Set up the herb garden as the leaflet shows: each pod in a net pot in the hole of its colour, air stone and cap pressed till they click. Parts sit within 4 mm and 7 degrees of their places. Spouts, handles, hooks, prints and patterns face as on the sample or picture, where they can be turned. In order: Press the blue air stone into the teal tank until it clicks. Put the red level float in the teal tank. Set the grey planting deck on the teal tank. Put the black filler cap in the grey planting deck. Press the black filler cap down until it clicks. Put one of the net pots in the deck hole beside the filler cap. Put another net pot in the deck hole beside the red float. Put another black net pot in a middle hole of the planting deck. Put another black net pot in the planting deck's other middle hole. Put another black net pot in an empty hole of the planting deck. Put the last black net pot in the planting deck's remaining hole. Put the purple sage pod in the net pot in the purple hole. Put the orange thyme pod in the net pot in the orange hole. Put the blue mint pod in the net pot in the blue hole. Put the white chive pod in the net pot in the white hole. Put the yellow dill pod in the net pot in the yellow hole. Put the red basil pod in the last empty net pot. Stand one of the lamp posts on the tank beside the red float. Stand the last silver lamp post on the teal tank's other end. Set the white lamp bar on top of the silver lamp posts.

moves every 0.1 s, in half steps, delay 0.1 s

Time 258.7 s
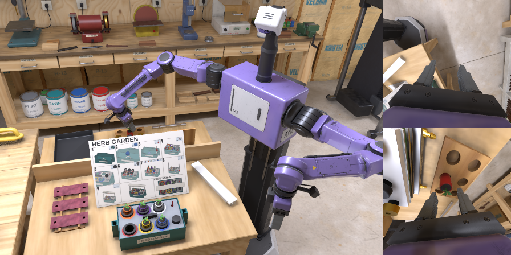C536 R423771610527593526429500571048e472678633 L576713417500600500475500403055e656664443

R500524500
hold
hold
hold
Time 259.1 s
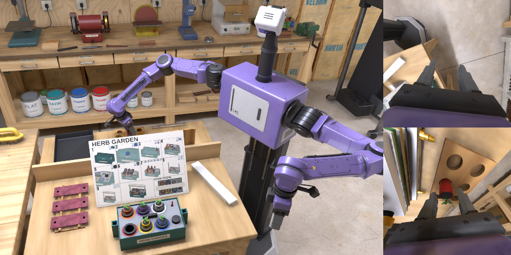C536 R423775610526593526429500571048e471681631 L576713417500600500475500403055e656664443

R500500500500502500479
hold
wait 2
R502496499
R502476499
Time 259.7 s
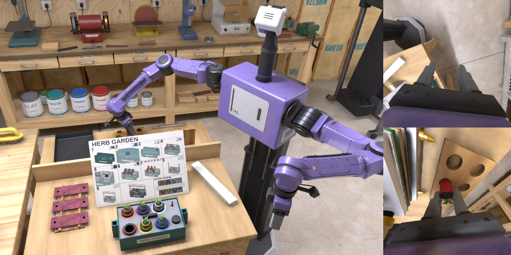C536 R423775610527593526430500571030e471681631 L576713417500600500475500403055e656664443

R500450500
R499420498
R501404497
R502394492502506499500
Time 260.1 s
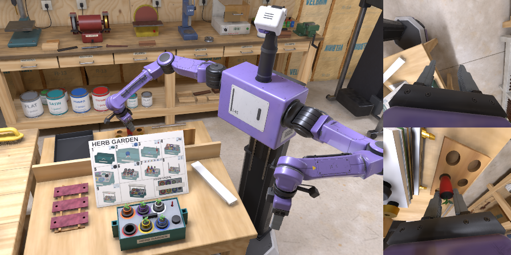C536 R423770610526593526430500571030e473679635 L576713417500600500475500403055e656664443

R503392480502514499500
R504396452501534497500
R507402425501552497500
R510408406501566497500
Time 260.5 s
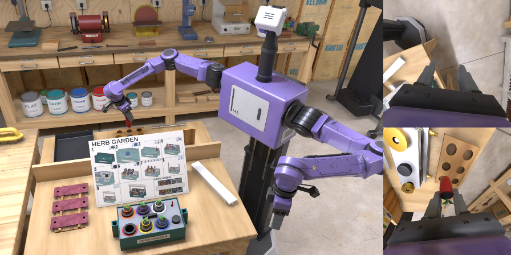C536 R423749607528593524436500577030e476676638 L576713417500600500475500403055e656664443

R510408397500570500500
R510408397500572500500
R508408398500572500500
R508410398499574498500
